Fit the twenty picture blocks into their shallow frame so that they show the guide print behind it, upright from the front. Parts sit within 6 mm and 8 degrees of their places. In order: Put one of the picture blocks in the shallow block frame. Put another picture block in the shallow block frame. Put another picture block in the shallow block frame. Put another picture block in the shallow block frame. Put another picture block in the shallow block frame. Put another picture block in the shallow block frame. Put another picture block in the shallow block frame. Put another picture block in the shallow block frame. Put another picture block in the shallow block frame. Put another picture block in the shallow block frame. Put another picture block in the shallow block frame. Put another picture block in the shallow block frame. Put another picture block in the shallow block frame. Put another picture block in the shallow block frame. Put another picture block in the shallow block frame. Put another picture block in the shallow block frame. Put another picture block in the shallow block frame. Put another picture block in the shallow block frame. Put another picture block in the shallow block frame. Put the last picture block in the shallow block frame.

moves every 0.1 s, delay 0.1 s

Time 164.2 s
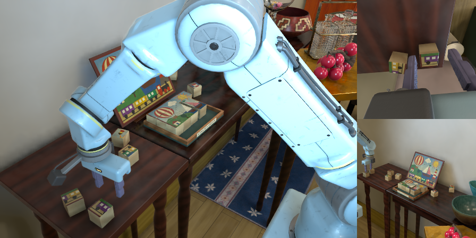C534 R458636373500600501587500450048e516532348

R493504488499505500500
R497501496499502500500
hold
hold
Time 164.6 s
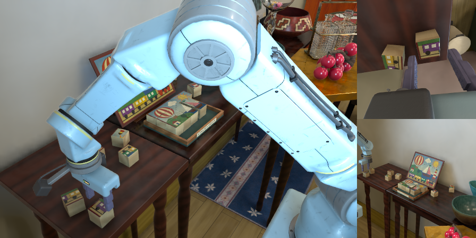C534 R455637368500600500583500444048e514535343

hold
R500504500
R500509500500499500500
R501515501
R501519501
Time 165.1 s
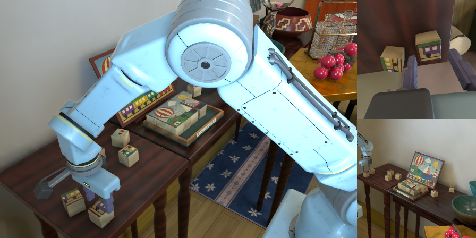C534 R455640368499600500583500445048e513536344

R501516499
R501511499
hold
R500501500
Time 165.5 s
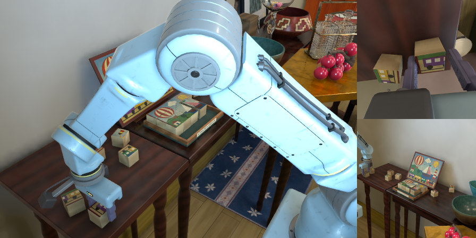C534 R456646368499600500583500445048e510539344

hold
hold
R500500500500500500460
R500500500500500500460
R500500500500500500460
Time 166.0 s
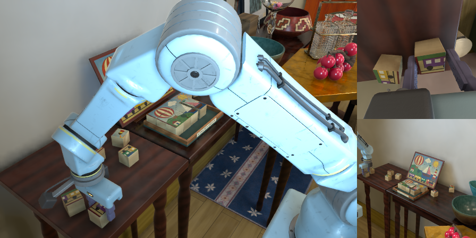C534 R456646368499600500583500445041e510539344

R500500500500500500490
R500500500500500500490
R500500500500500500490
R501499501500499500500
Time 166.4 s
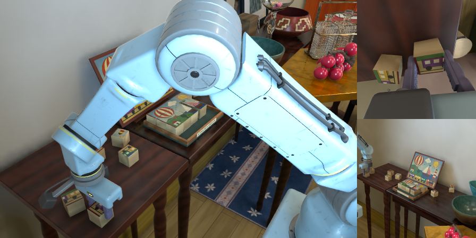C534 R456646368499600500583500445038e510539344

R505493506500496500500
R510484513500492500500
R519473526500484500500
R528468537500476500500
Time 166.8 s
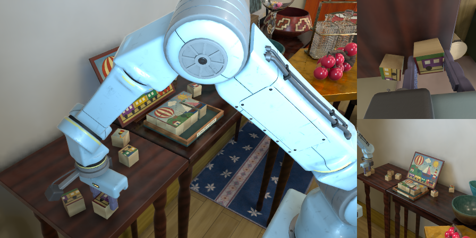C534 R459641372499600500588501453038e513536346

R534472545500472500500
R537480548500469500500
R538491549500469499500
R538498549500469499500
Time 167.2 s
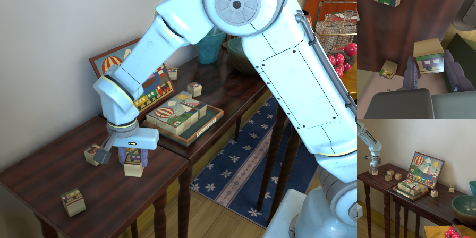C534 R476630396499600500600501502038e528524365

R537500548500468500500
R538500549500467500500
R538501549500468500500
R537502548500468500500
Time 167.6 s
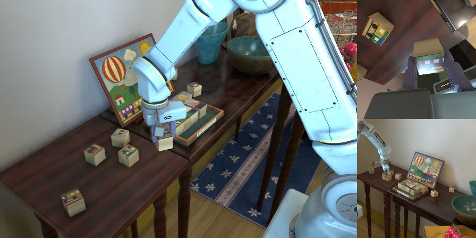C534 R490630415499600500590501543038e534522377

R535502545500470500500
R531502540500473500500
R522502529500481500500
R513501518500489500500
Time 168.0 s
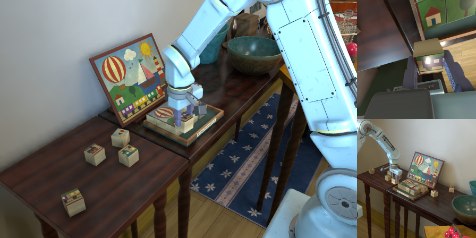C534 R506631435499600500562500578038e545523393

R506500508500495500500
hold
hold
hold
R499504500
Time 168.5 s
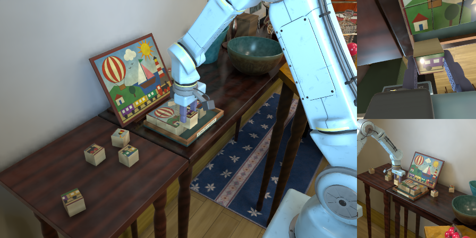C534 R507631437499600500559500581038e546523394

R499509501500499500500
R499514501
R500515501
R498513501
